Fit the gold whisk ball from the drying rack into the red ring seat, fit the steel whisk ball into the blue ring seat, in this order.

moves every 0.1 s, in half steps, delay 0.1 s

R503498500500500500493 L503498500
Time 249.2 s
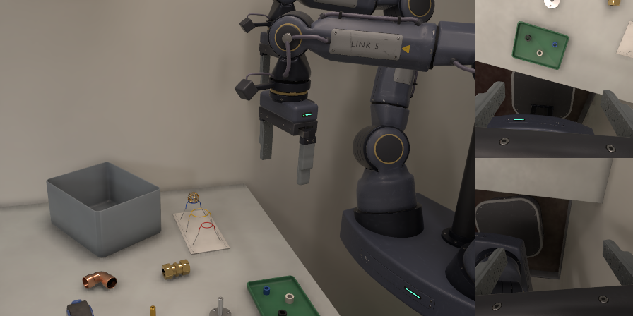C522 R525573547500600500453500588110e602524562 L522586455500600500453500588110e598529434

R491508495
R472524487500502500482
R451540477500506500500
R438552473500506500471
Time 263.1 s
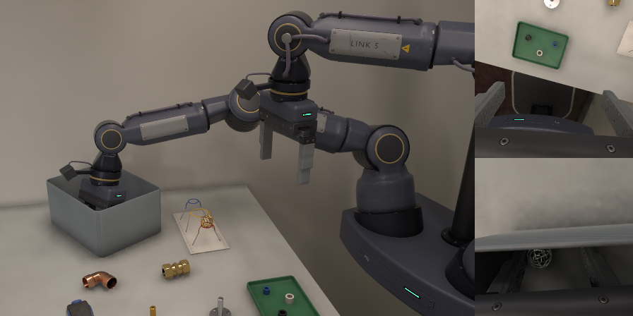C522 R425648494486596475426507567061e507581534 L522586455500600500453500588110e598528434

R503496500
R503496500501500502494
hold
R504498499500500500494
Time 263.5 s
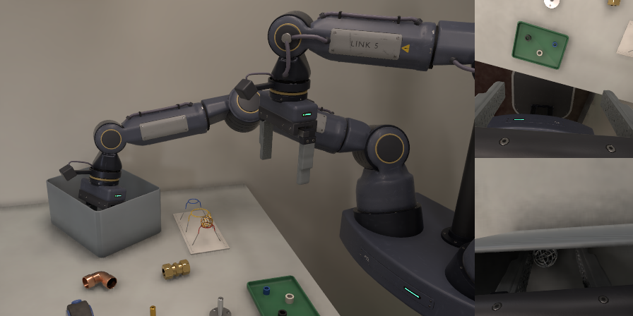C522 R425648494486596476426506567049e507580534 L522586455500600500453500588110e598528434

hold
R502498499500500500495
hold
hold
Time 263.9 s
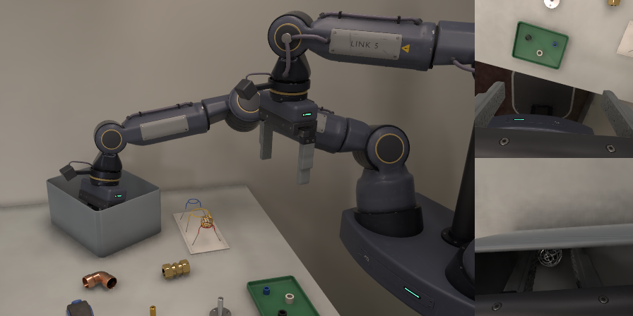C522 R425648494486596476426507567038e507581533 L522586455500600500453500588110e598528434

hold
hold
hold
R504498499500500500494
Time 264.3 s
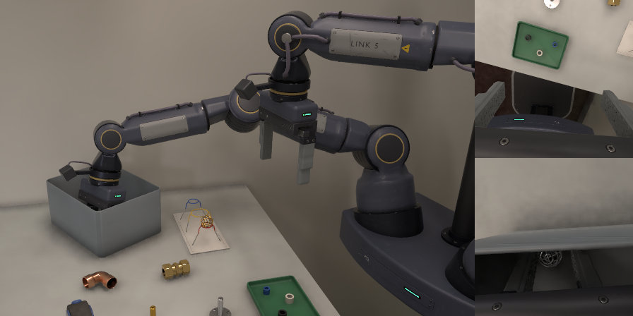C522 R425648494486596476426506567038e507581533 L522586455500600500453500588110e598528434

hold
hold
hold
hold
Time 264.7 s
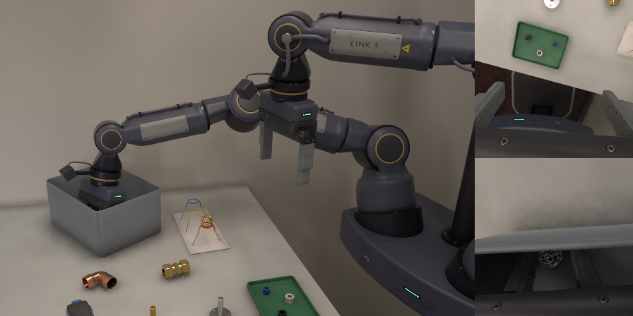C522 R425648494486596476426507567031e507581534 L522586455500600500453500588110e598528434

R503498500500500500494
hold
R503498500500500500494
hold
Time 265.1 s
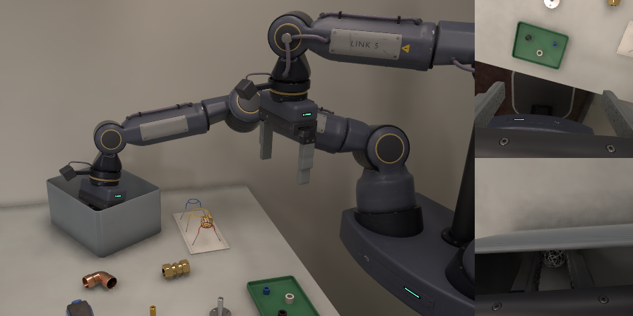C522 R425648494486596476426507567027e507581533 L522586455500600500453500588110e598528434

hold
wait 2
R507470505
R511440514
R515412522
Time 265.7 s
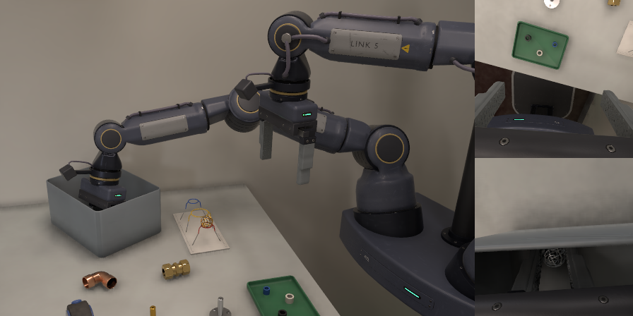C522 R426644495486596476426507567027e508577535 L522586455500600500453500588110e598528434

R519402524
R524396527500502500500
R533400532502504499500
R549416540505510496500
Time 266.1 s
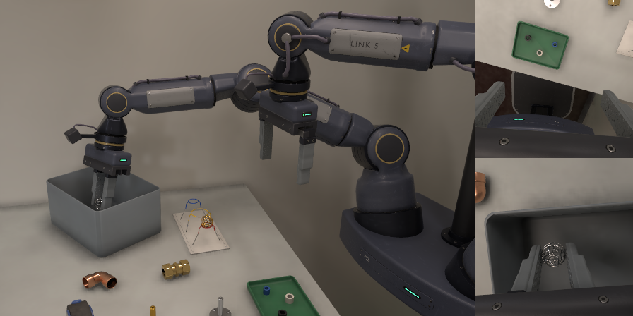C522 R430624500486596476427506568027e514564540 L522586455500600500453500588110e598528434

R570430547507516492500
R585456550510524490500
R595480553513528487500
R601498550514530486500
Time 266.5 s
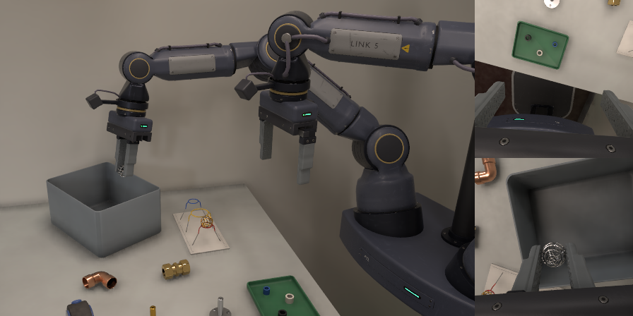C522 R444612510488598483437506578027e527547549 L522586455500600500453500588110e598528434

R604506551514530486500e563448532
R602512549514530486500
R600518549513530487500
R586538542511526489500
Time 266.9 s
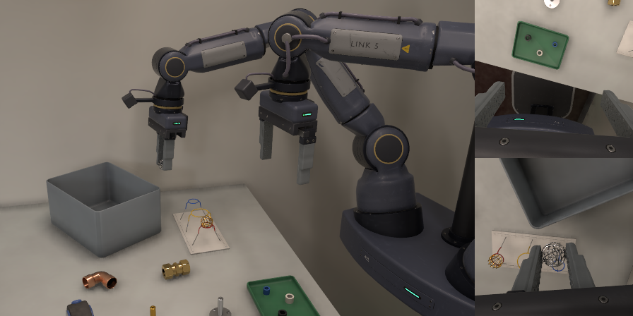C522 R466614521495600495457502590027e541536555 L522586455500600500453500588110e598529434

R568558531508520491500
R539564517505510493504
R515554506
R504532502
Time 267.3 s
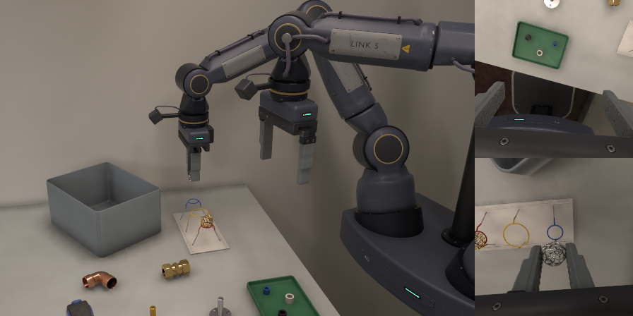C522 R477625526500600500467500595026e542535556 L522586455500600500453500588110e598529434

hold
R503498498
R503498498
hold
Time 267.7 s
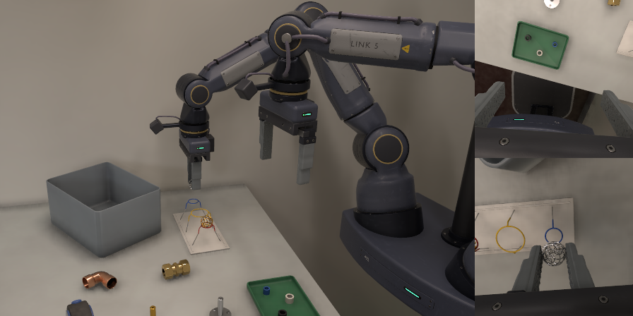C522 R477628527500600500467500595026e542536556 L522586455500600500453500588110e598529434

hold
R500516500
R500534500
R500540500
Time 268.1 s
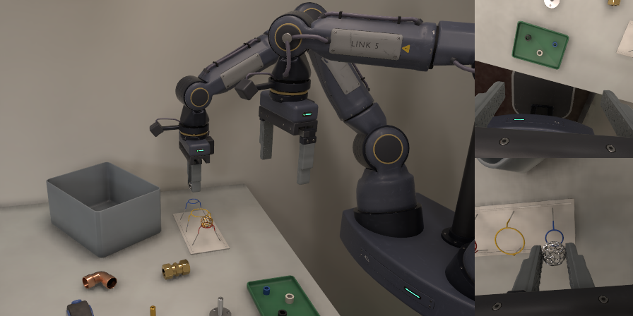C522 R477632527500600500467500595026e540537555 L522586455500600500453500588110e598529434

R502532499
R503520500
R503508500500500500518
R503502500
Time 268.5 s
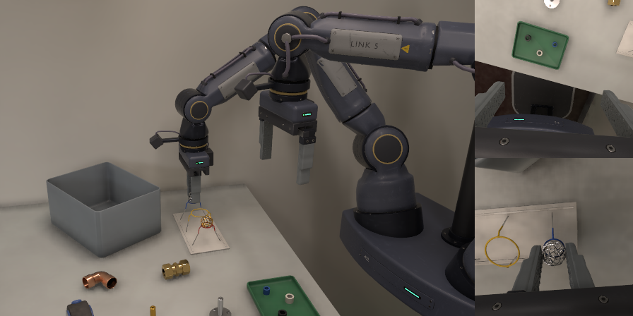C522 R477637527500600500467500595026e538538555 L522586455500600500453500588110e598529434

hold
hold
R502498499
hold
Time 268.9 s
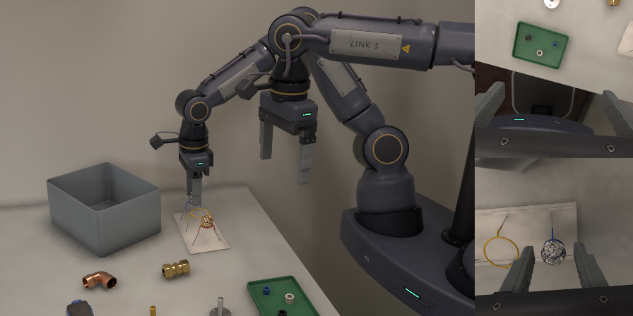C522 R477637527500600500467500595044e538539555 L522586455500600500453500588110e598529434

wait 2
R503476500
R503452500
R502428499
R503416498
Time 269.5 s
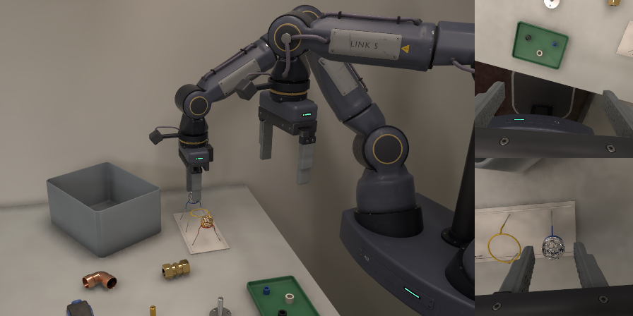C522 R477631527500600500467500595044e541536555 L522586455500600500453500588110e598529434

R502412499
R502416499
R502432499
R502450499
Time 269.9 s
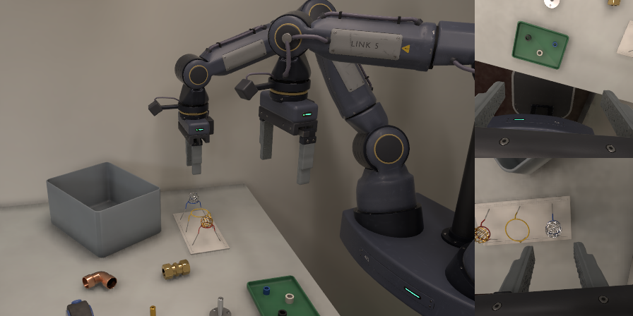C522 R477613527500600500467500594044e547532556 L522586455500600500453500588110e598529434

R503474500
hold
hold
hold
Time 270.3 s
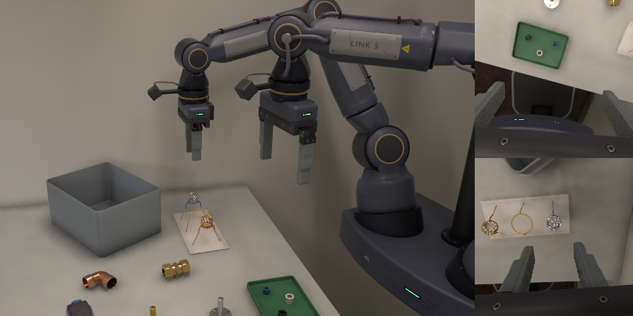C522 R477608527500600500467500594044e548532555 L522586455500600500453500588110e598529434

hold
hold
hold
hold
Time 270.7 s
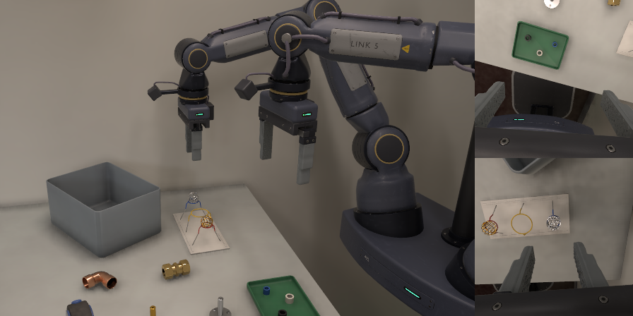C522 R477609527500600500467500595044e547532555 L522586455500600500453500588110e598529434

hold
hold
hold
hold
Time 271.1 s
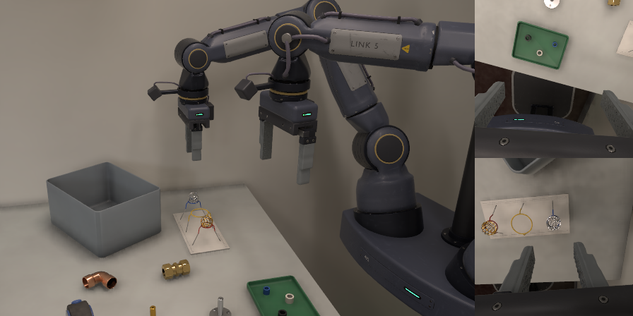C522 R477609527500600500467500595044e547532555 L522586455500600500453500588110e598529434

done
